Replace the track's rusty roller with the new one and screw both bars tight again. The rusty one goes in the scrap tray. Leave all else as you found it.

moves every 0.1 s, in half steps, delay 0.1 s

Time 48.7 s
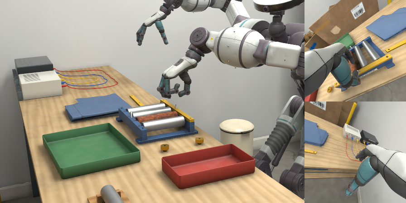C517 R495583818500600500400500508119t521486652i530630654m506630655e611540889 L518616653500600500593500537016t524468633i525416635m509445593e632571588

hold
L500500502
hold
hold
hold
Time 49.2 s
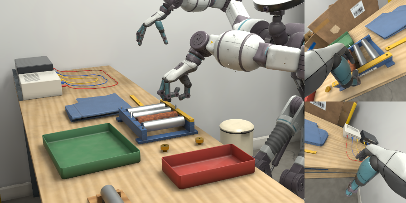C517 R495583818500600500400500508119t521486652i530630654m506630655e611540888 L518618653500600500593500537016t524468633i525416635m509445593e632572588

L501512496
L503526493e506504497
L501536496e504508497
L500534500t500499500i500502500e502514498
L500534502t500495500i501505500e500522498
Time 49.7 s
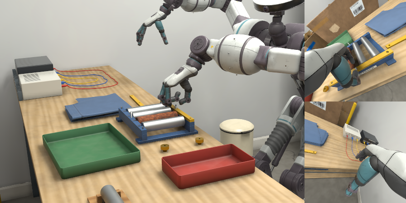C517 R495583818500600500400500508119t521486652i530630654m506630655e611540888 L518624652500600500593500538016t524468633i525416635m509445593e633573588

L500528500t500492500i501508500
L500518500t500489500i501510500
Li500505500
Lt500503500i500500499
Lt501497496i502508495m500500498
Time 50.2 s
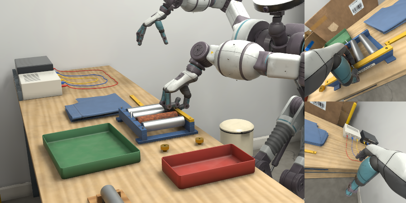C517 R495583818500600500400500508119t521486652i530630654m506630655e611540888 L518628652500600500593500537004t524460634i526424636m509445593e633577587

Lt502488492i503517491m500501496
Lt503480489i504521488
Lm500500496
Lt503477489i505522488m500500496
Lm500500496
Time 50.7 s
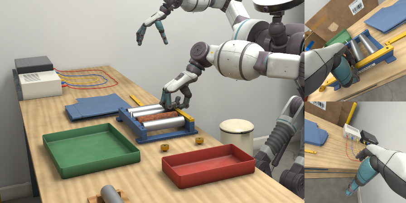C517 R495583818500600500400500508119t521486652i530630654m506630655e611540888 L518628652500600500593500538003t525460632i528427634m509446588e633577587

Lt502478489i503521488m500500496
L502498500t502481490i504519489m500500496
L502480500t502483491i504518490m500500496
L500460500t502485492i503517491m500500496
L500446500t502486493i503515492m500499497
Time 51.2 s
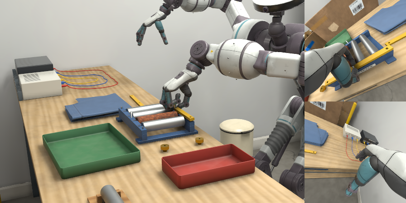C517 R494584818500600500400500508119t521486652i530630654m506630655e611540888 L518626652500600500593500538003t524460633i527427635m509446582e633576587

L500448502e499466504
L496454513t501488495i499513493m500499499
L490464526t502488495m500499499
L480482556t502488495i502512493
L472492581t502489495i502511494e431486541
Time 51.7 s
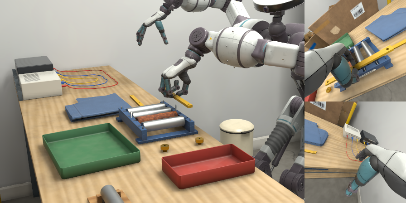C517 R495583818500600500400500508119t521486652i530630654m506630655e611540888 L517614656500600501593500538004t524460633i527428636m509444579e631570589

L466498598e421484550
L465498600498500500500e418486557
L465500602e418490561
L465500602t502490495i502510494e422494562
L465498600e429490563
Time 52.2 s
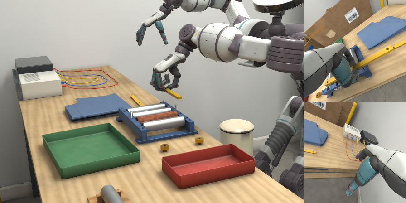C517 R495583818500600500400500508119t521486652i530630654m506630655e610540888 L508614682500600500593500538004t524460633i527428636m509444579e611566602

L467500600e431492567
L467500602e434492571
L465498602t502488495i502511494e435492577
L465500600i502512494e439494578
L466508598500502502500e443498579
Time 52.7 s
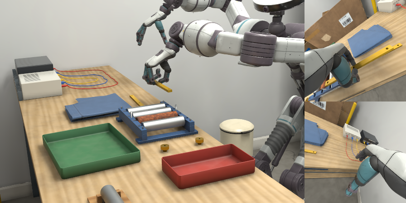C517 R495584818500600500400500508119t521486652i530630654m506630655e610540888 L499614709501600500593500538004t524461633i527428635m509444579e592564621

L469528590
L475554575
L485582545
L494594517e484548517
L500584502e496540499
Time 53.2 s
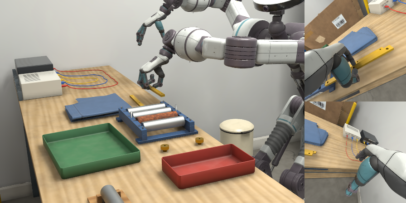C517 R495584818500600500400500508119t521486652i530630654m506630655e610540889 L492628728500600500593500537004t524461633i527428636m509444579e579570639

L502564500
L502544500
L502530502t501492497i501508496e500534498
L500516500t500497499i500503499e501528496
L500508498t500501500i500499500
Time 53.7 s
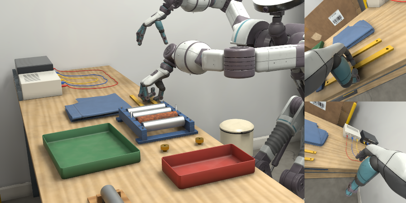C517 R495583818500600500400500508119t521486652i530630654m506630655e611540888 L492642728500600500593500537004t524461633i527428636m509444579e578579639

L500502498
hold
Lt500501499i500498500
Lt500503499i499496500
Lt500507501i498490500m500501504
Lt500507500i498487500m500502508
Lt500504500i498488500m500502509
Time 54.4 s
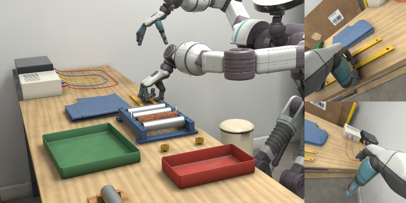C517 R495583818500600500400500508119t521486652i530630654m506630655e611540888 L492642728500600500593500537011t524466633i526423635m509444579e578581638

Lt500499500i499491500m500501509
L500498500m500500506
L500478500i499498501m500499504
L500454500t500499500i500500501m500499502
L500426500i500505500e501458504
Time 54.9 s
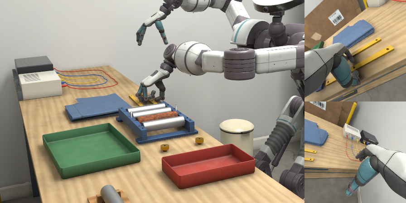C517 R495584818500600500400500508119t521486652i530630654m506630655e611540888 L492640728500600500593500537019t524468633i525410635m509446591e578580638

L500408500i501505500m500500501e501446506
L498396500e501444508
L500404500i500502500e507430505
L500422500e509420507
L500446500e507440509
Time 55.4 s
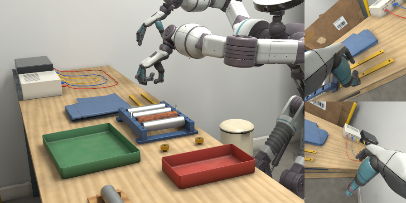C517 R495583818500600500400500508119t521486652i530630654m506630655e611540888 L492617728500600500593500537016t524468633i526415635m509446593e580566639

L498474500
hold
hold
L500500500
hold
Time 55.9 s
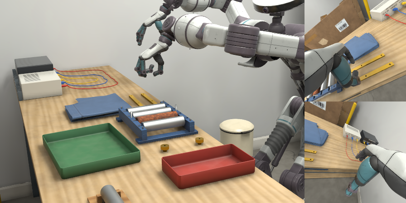C517 R495583818500600500400500508119t521486652i530630654m506630655e611541888 L492610728500600500593500537016t524467633i525416635m509446593e581559640

Lt501503504i500495507m500500505
Lt500515515i501481517m499494526
Lt500528520i505465519m498467552
Lt501539514i507463510m498437554
Lt499532505i506478502m498433534
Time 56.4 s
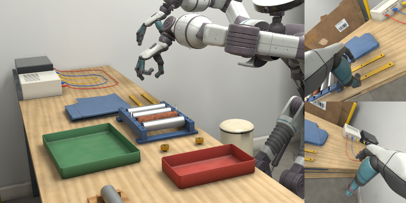C517 R495583818500600500400500508119t521486652i530630654m506630655e611541888 L492610728500600500593500537043t524482648i526395653m507440621e581559640

Lt497518499i504491499m503454510
Lt497507498i502496499m503479500
hold
L502500498t499497501i501502501m501502500
L502500486500506500500t499493502i501506501m500507500
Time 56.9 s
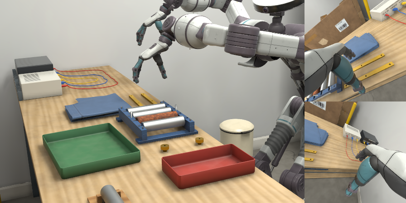C517 R495583818500600500400500508119t521486652i530630654m506630655e611541888 L492610728500600500593500537119t522513652i533371654m509370655e581559640

L503500469500514500500t500490502i500509501m500510500
L504500449500524502500t500489501i500510500m500511500
L506502432502532502500t500490500i500509500m500511500
L507502424502536502500t500492499i500509499m500511500e554520417
L507500424502536502500t500492499i500509499m500511499
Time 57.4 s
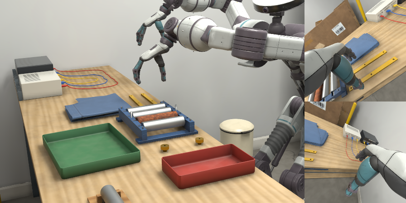C517 R495584818500600500400500508119t521486652i530630654m506630655e611541888 L493610718499600500598501521095t522500654i534384655m509384655e587562628

L507500426503536504500t500491500i500509500m500511500
L507504426502536502500t500490500i500510500m500511500
L505500424502536502500t500489500i500511500m500511500
L504500422502536502500t500491500i500511500m500511500
L506500422502536502500t500491500i500511500m500511500e555530447
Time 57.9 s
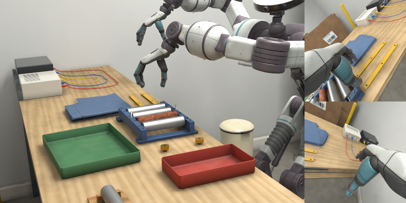C517 R495584818500600500400500508119t521486652i530630654m506630655e611540888 L494610701497600502600504491069t522488654i533398655m509399655e601569610

L507500424502536502500t500491500i500505500m500505500e548530456
L505500424502536502500t500491500i500505500m500504500e543534463
L505502424502538502500t500498500m500502500e536540470
L505502424502538502500t501486497i499510498m500510497e533536475
L507502424502536502500t500499500i500502500m500501500
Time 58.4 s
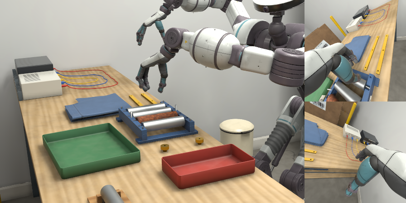C517 R495583818500600500400500508119t521486652i530630654m506630655e611540888 L496610678495600505589507455042t522474654i533410655m509412654e614578598

L507500424500536502500t500493499i500503500m500502500
L505502426500536502500t499504501i501497501m500495502
L505502426500536502500
L505500424500538502500
L505500424500538502500
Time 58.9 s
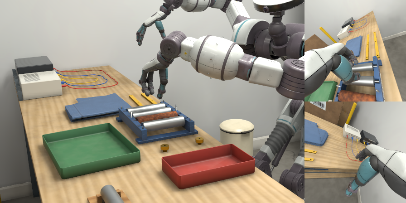C517 R495583818500600500400500508119t521486652i530630654m506630655e611540888 L498610659494599508569510428036t521470653i534413655m509413655e618587595

L505502426500536500500e485508510
L504504433500534500500e485496510
L503506443500532500500e482494513
L502516459498522500500e485502510
L500526474498512500500
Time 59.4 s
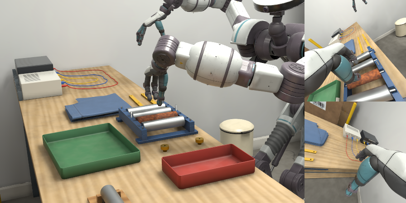C517 R495583818500600500400500508119t521486652i530630654m506630655e611540888 L499610640495599512542513410038t521471653i534413655m509412655e616590597

L500532488
L499532496
L500522500
hold
hold
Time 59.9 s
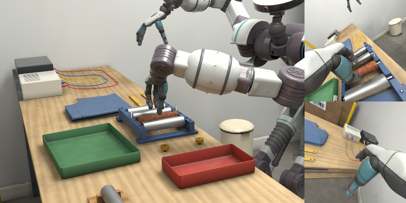C517 R495583818500600500400500508119t521486652i530630654m506630655e611540888 L499618637495599512537513408038t521471653i534413655m509412655e615594598

hold
hold
L500514500500500498500
L498528502
L498536502
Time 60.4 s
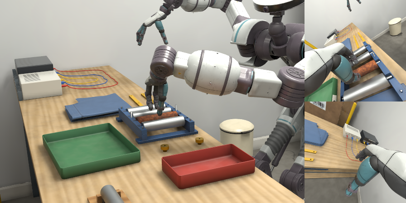C517 R495583818500600500400500508119t521486652i530630654m506630655e611540888 L499620637496599511537512408038t521471653i534413655m509412655e615594598

L500532500
L502530500
L500526500t500498500i500502500m500502500
L500516500t500494500i500505500m500506500
L500508500m501500500
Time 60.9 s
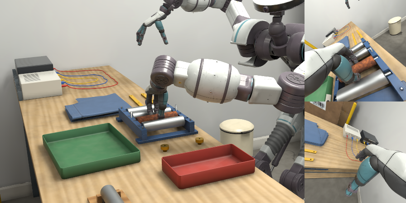C517 R495583818500600500400500508119t521486652i530630654m506630655e611540888 L499627637496599511537512408037t521471653i534413655m509413655e616599598

Li499502499m500502499
L498508500t501485496i499505498m500506497
Lt502476493i498510497m499511496
Lt503474492i499512497m499512496
hold
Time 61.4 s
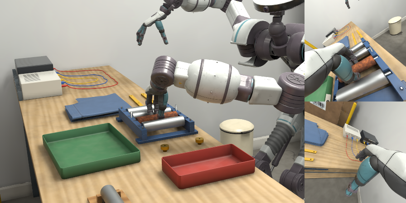C517 R495583818500600500400500508119t521486652i530630654m506630655e611540888 L499627637495599512537512408033t521468653i533415654m509415654e616599598

hold
L498484502e498482498
L498462502e496470499
L498444500
L502442500
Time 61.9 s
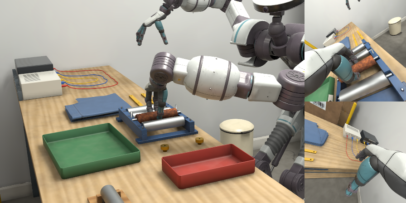C517 R495584818500600500400500508119t521486652i530630654m506630655e611540888 L499624637496599511537512408033t521468653i534415654m509415654e615597598

L502442500
L504440497
L516432485500498500500e509462491
L534422469500496500500e525460480
L557438449500492500500e555474463
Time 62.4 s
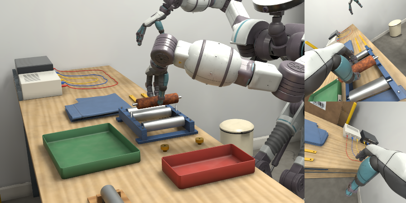C517 R494584818500600500400500508119t521486652i530630654m506630655e611540888 L501606635496599511538512408033t521468653i534415654m509415654e615589598

L575466436500488500500e578492452
L584488427502488500500e592506450
L584496425502488500500e592512456
L584500427500488498500e591508460
L584498429500488498500e592504464
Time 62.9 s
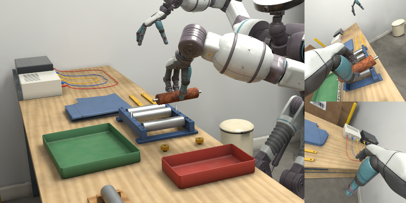C517 R495583818500600500400500508119t521486652i530630654m506630655e611540888 L521600617494599511547512413033t521468653i534415654m509415654e635587586

L584498427502488500500e593508470
L584498427502488500500e589508474
L584500427500488498500e588504479
L584500427500490498500e586502483
L584496427500490500500e587500487
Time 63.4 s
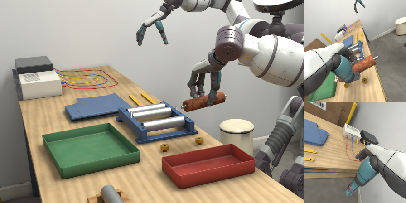C517 R495583818500600500400500508119t521486652i530630654m506630655e611541888 L543600597493599510557512419033t522468653i534415654m509415654e660589578

L582498429500488500500e581500490
L581500431500488498500e580500494
L575500434502490498500e570502497
L557498449500492498500e550496498
L537498466500494498500
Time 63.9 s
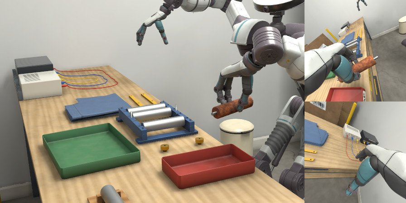C517 R495583818500600500400500508119t521486652i530630654m506630655e611540888 L564600579492599510565513425033t522468653i534415654m509415654e682589576

L518498483
L505498495
hold
hold
B501500500
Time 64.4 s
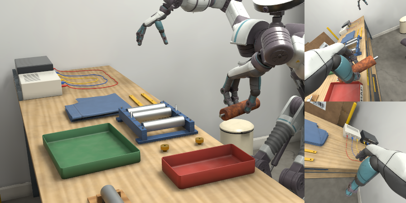C517 R495584818500600500400500508119t521486652i530630654m506630655e611540888 L568600576493599509566512426033t522468653i534415654m509415654e686589576

B508501500
L500498500 B521504500
B536507500
B548509500
B556510500
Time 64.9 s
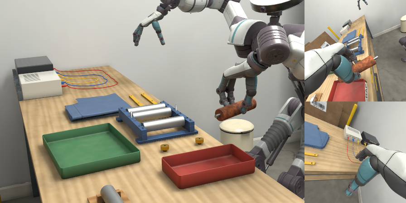C517 R489583811500600499400500508119t521486652i530630654m506630655e606540882 L562599568492599509566512426033t522468653i534415654m509415654e681589570

B559511500
Lt501476493 B557510500
B550509500
B540507500
B527505500
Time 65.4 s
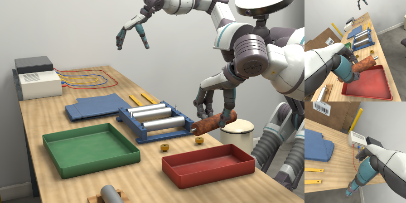C517 R468584786500600500400500508119t521486652i530630654m506630655e586540859 L542600544493599510566512426033t521468653i534415654m509415654e662589547

hold
hold
L507490509498500502500
hold
hold
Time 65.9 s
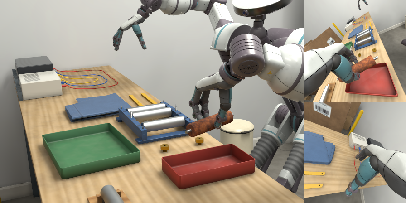C517 R467583784500600500400500508119t521486652i530630654m506630655e582540854 L540599542492599509566512426033t521468653i534415654m509415654e658589541

hold
hold
hold
hold
L500498500
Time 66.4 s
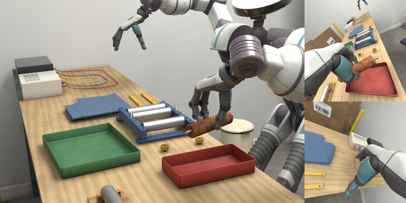C517 R466583784500600500400500508119t521486652i530630654m506630655e582540854 L539600541492599509566512426033t521468653i534415654m509415654e658589541

hold
L498508500
L496524503
L492548503
L486574502
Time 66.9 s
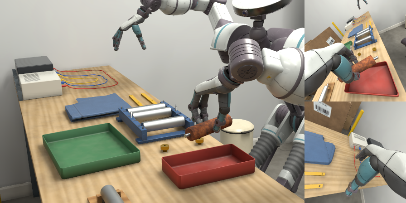C517 R466583784500600500400500508119t521486652i530630654m506630655e582540854 L539603541492599509566512426033t521468653i534415654m509415654e658590541

L486590500e507532503
L492594499e513532504
L500582500e515528504
L502562502
L500542502
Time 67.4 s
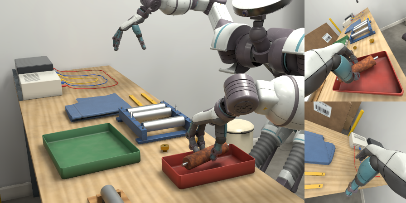C517 R466583783500600500400500508119t521486652i530630654m506630655e582540854 L536626541493599509566512426033t521468653i534415654m509415654e660598542

L500528502
L500518500t501486497i499506499m500507498
L500508500t500499500i500501500m500501500
Lt500501500i500499500m500499500
L500500502
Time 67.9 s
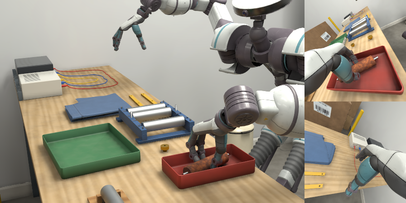C517 R466583783500600500400500508119t521486652i530630654m506630655e582540854 L536632541492599509566512426034t521469653i534414654m509414654e661602543

Lt500500499i500499500m500499500
Li500499500m500499500
Lt500504500i500495500m500495500
Lt500509500i500492500m500492500
Lm500494500
